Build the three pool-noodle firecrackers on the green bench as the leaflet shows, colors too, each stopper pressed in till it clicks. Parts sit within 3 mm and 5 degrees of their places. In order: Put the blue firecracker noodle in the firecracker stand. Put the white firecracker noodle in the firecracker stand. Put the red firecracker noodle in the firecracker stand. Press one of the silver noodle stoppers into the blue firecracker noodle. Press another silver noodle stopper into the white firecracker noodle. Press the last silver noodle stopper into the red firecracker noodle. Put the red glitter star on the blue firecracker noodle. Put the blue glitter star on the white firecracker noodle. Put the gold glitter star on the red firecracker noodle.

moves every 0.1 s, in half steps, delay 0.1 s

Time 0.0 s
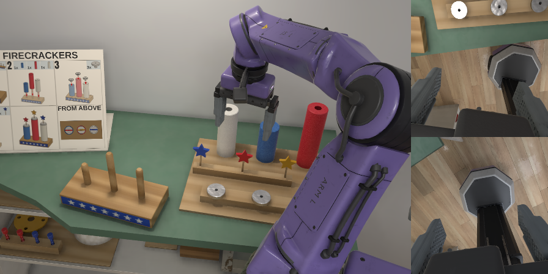C539 R610649376500600500591500458094e679597329 L524640430500600500591500458094e554570353

hold
R500494500 L500494500
R500480500e500482500 L500480500e500482500
R500462500e500464500 L500462500e500464500
R500444500e498446499 L500444500e498448499
R500436500e499440497 L501436498e499442497
R501436498e499440497 L501436498e498442499
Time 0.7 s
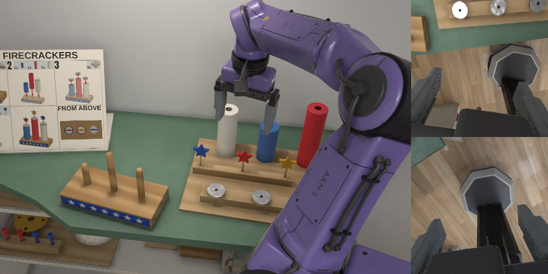C539 R610645376500600500591500458094e679592329 L524636430500600500591500458094e554566353

R500442500e500444500 L500442500e500444500
R500456500e503450504 L500456500e503446504
hold
hold
hold
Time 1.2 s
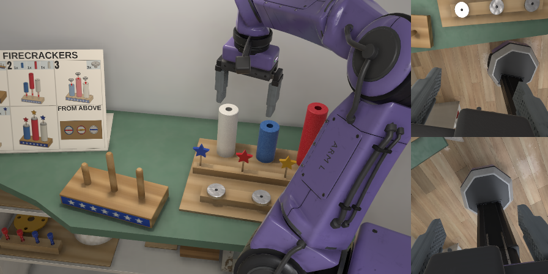C539 R609633376500600500591500458094e679582329 L524625430500600500591500458094e554555353

hold
hold
hold
Le478490494
Le463484489
hold
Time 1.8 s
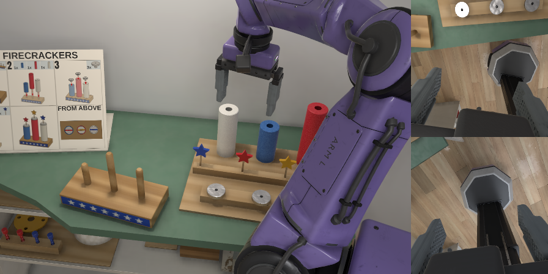C539 R610633376500600500591500458094e679581329 L524624430500600500591500458094e554554353

Le475490492
hold
hold
hold
hold
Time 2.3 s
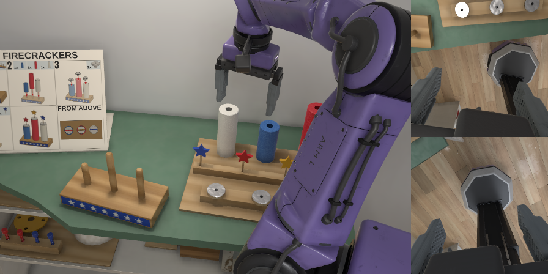C539 R609633376500600500591500458094e679581329 L524624430500600500591500458094e549552352

hold
hold
B508500502
B522500507
B538500512
B548501515
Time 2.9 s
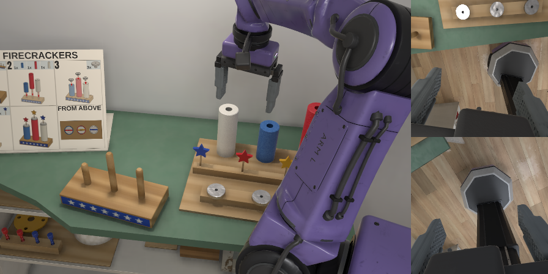C539 R610632380500600501591500459094e681581334 L524623433500600501591500459094e550552355

B553501516
B552501515
B543500512
B529500509
B513500504
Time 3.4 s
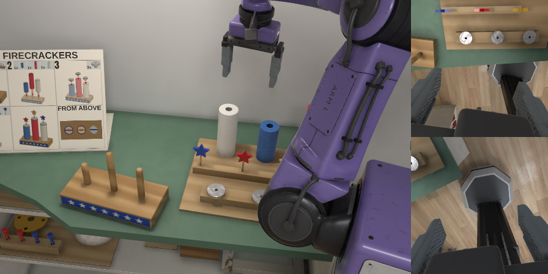C539 R617634408500600499593500463094e689581363 L528625457500600499593500463094e557552377

hold
hold
hold
hold
hold
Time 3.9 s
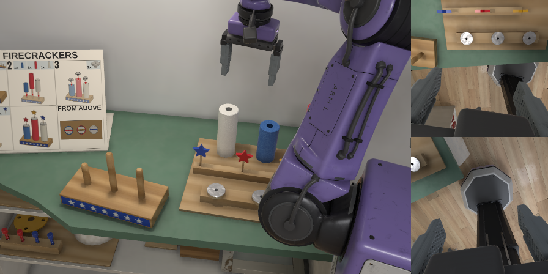C539 R616633408500600500593500464094e690581367 L527624456500600500593500464094e558552380

hold
hold
hold
hold
hold
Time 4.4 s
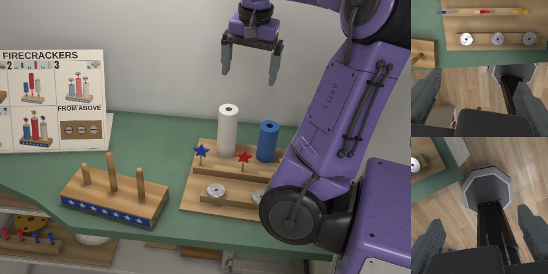C539 R617633408500600500593500464094e690581367 L527624456500600500593500464094e558552380

hold
R503500499 L508512514500490500480
R507500495 L517526528500478500500
R514500487 L527540542500466500500
R523500483 L533548555500460500500
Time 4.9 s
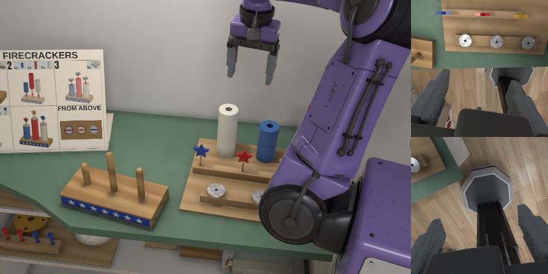C539 R617633408500600500593500464094e690581366 L529627459500600500595500470074e559553382

R532500479 L537552560500456500500
R540500474 L536554562500454500500
R544500467 L537554560502452501500
R549500461 L536554559502452501500
R552498460 L537554560502454501500e521544556
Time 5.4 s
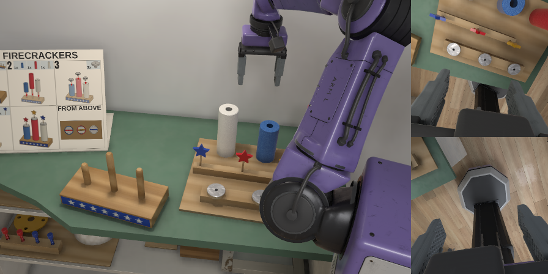C539 R624633403500600500593500464094e696582362 L536637471500600499600500501074e562559393

R555500460 L536554562501454498500e519546556
R557500461 L536554562501454498500
R557500461 L536554562501454498500
R551500462 L536554562502454501500
R547500465 L537554560502454501500
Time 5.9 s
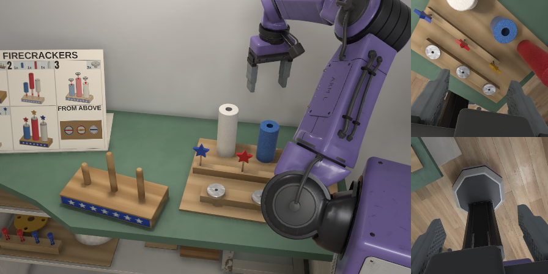C539 R635633395500600500593501464094e706584352 L543648483500600499595500533074e565568405

R540500470 L536552559502454501500
R534500476 L534550558503456499500
R524500481 L529544551503462499500
R516500488 L523536541501470498500
R508500493 L514522524500482500500
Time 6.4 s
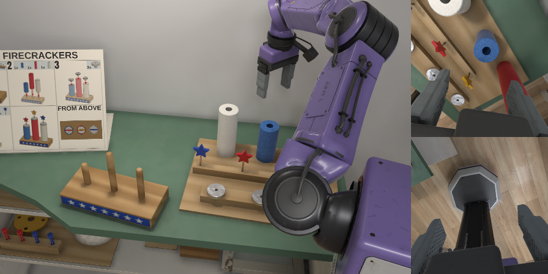C539 R643633390500600500593500464094e711586343 L550658494500600500581500559074e566578415

R505498496 L508510511500490500500
hold
hold
hold
hold
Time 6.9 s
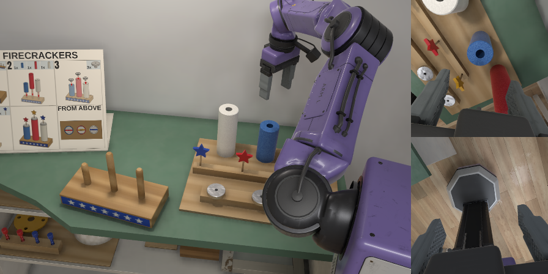C539 R643633389500600500593500464094e712586342 L551660496500600499577500564074e565582417

L499524502
L500550500
L500582500e512536516
L500602500e512546520
L500616500e512556523
L500620500
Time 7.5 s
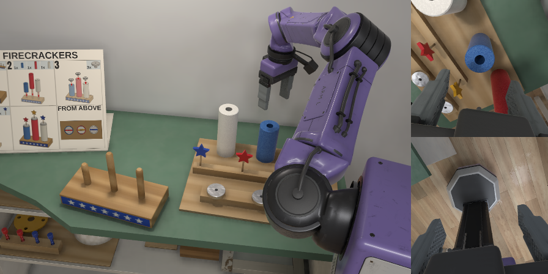C539 R643633389500600500593500464094e712586342 L551670497500600499577500564074e566586420

L498618499503500499500
L498610499
L500592500
L500568500
L500542500
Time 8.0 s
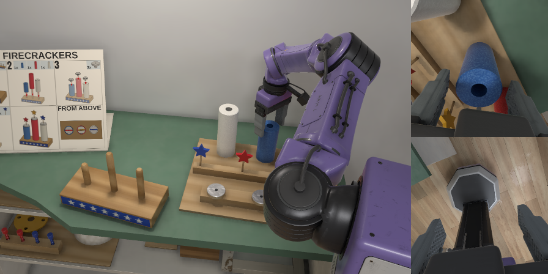C539 R643633389500600500593500464094e712586342 L551693497500600500577500564074e567598425

hold
hold
L501500498500500500469
hold
hold
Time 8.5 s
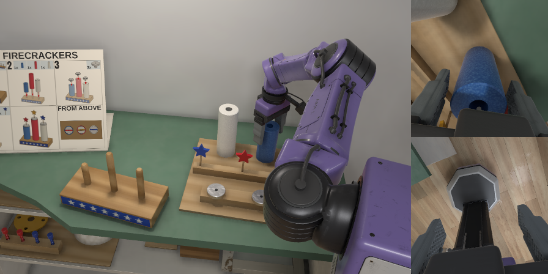C539 R643633389500600500593500464094e712586342 L551699497500600500577500564074e566601426

hold
hold
hold
L500480500
L500456500
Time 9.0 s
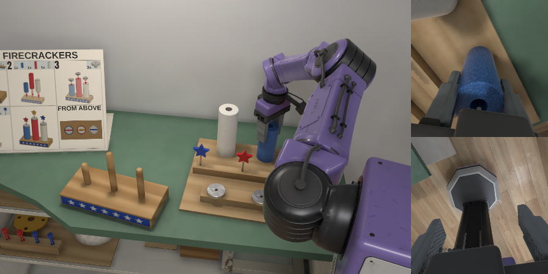C539 R643633389500600500593500464094e712586342 L551698496500600500577500564049e566600426

L497426498e508458482
L492404493500502500500
L477390480
L460386466500504500500
L434396449
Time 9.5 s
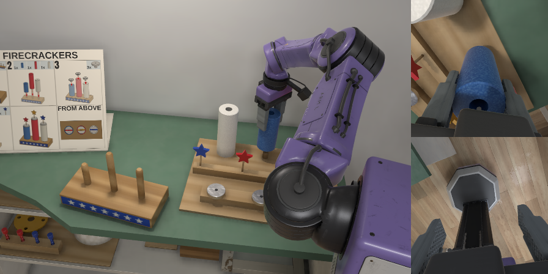C539 R643633389500600500593500464094e712586342 L550685496500600501577499564053e567592422

R498500499 L413410442497504501500e484426459
L395430438497504501500e475438467
L384446442e464450478
L373462449500504500500e454460488
L367472455
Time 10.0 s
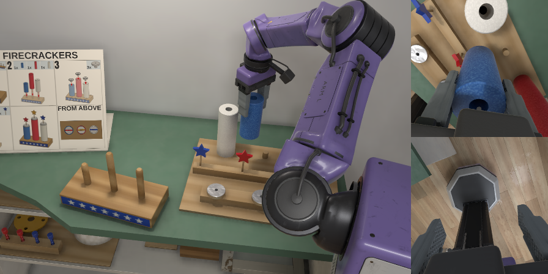C539 R643633389500600500593500464094e712586342 L534667485500600501579499562054e563577415

L361482461500504500500
L360488467
L358496475499504502500
L358498480499504502500e421508522
L357502484499504502500e417514525
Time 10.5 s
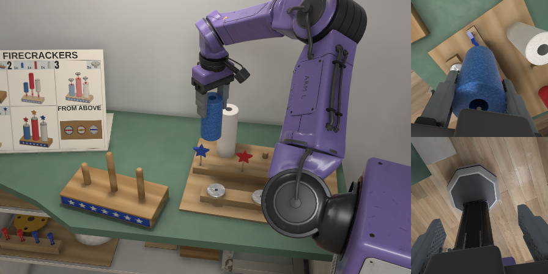C539 R643633389500600500593500464094e712586342 L506663478501600501580499560054e550572416

L357504486e414520523
L357506486499504502500e407524519
L357508484e404530515
L357510481502504501500e402534511
L356510479502504501500
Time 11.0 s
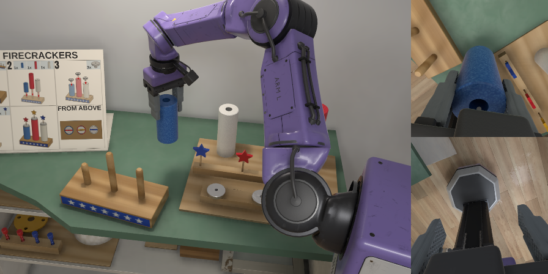C539 R643633389500600500593500464094e712586342 L478664475501600500582500557054e532576420

L358510475
L361512470502504501500
L364514460
L368516453501504503500
L379516446
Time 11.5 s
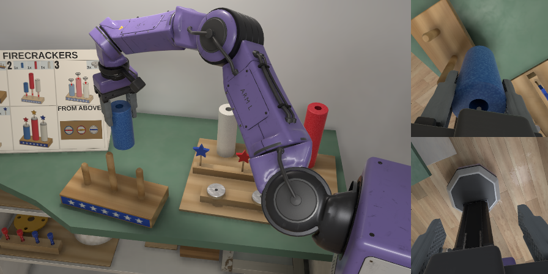C539 R643633389500600500593500464094e712586342 L452666471501600500583499555054e511585420

L393516445
L419514452500502500500
L445514462500502500500
L469510478
hold
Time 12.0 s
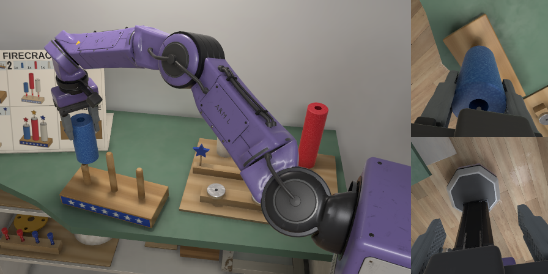C539 R643633389500600500593500464094e712586342 L429669460501600500584499554054e496592415

hold
hold
hold
L501510498
L503520499
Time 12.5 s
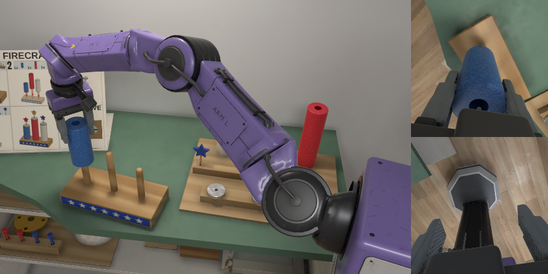C539 R643633389500600500593500464094e712586342 L427670459500600500585500553054e495593414

L503528499e504514509
L503534499
L501548498
L500562500
L500574500
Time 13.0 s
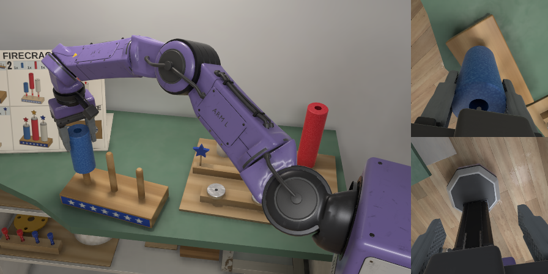C539 R643633389500600500593500464094e712586342 L428677458500600500585500553054e495595416

L498576499
L500564500
L500548500
L500528500
hold
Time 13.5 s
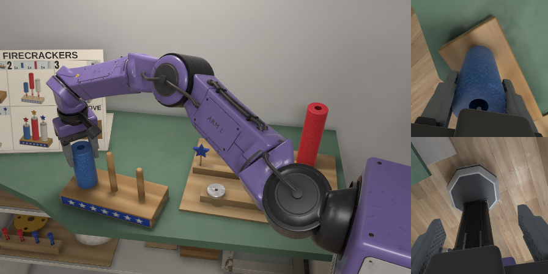C539 R643633389500600500593500464094e712586342 L428690458500600500585500553054e493603417

hold
hold
hold
L501502498500500500520
hold
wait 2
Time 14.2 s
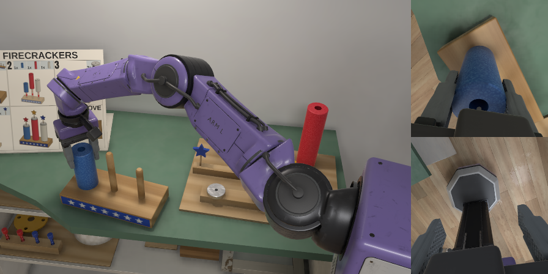C539 R643633389500600500593500464094e712586342 L428691458500600501585500553054e493603417

hold
hold
L500496500
L500476500
L500456500
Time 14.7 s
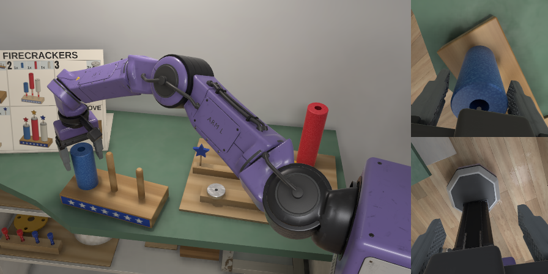C539 R643633389500600500593500464094e712586342 L428691458500600500585500553074e493603417

L500438500
L505432503
L525444512
L552458522500498500500
L583468540500496500500e568454527
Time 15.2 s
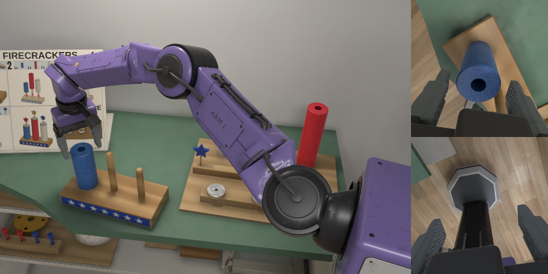C539 R643633389500600500593500464094e712586342 L428682459500600501585500553074e495597416

L609474552
L625476559498494499500
L633478561
L634480559498494499500
L635482562
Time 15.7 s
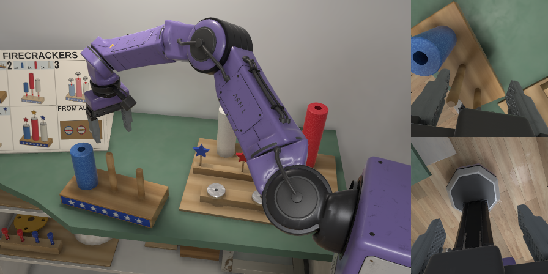C539 R643633389500600500593500464094e712586342 L449675469500600500583500556074e511588421

L635486562500494500500
L635488562e583490515
L637492563500494500500e583496512
L635496562e578504512
L638498561501494498500e573506509
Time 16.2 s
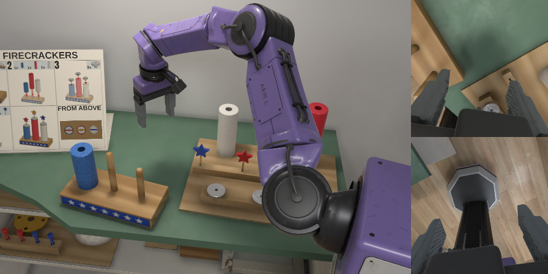C539 R643633389500600500593500464094e712586342 L476672481499600500581500559074e528584424

L636500560e569510509
L636500560501494498500
L634500559498494499500
L629504556
L617504550500496500500
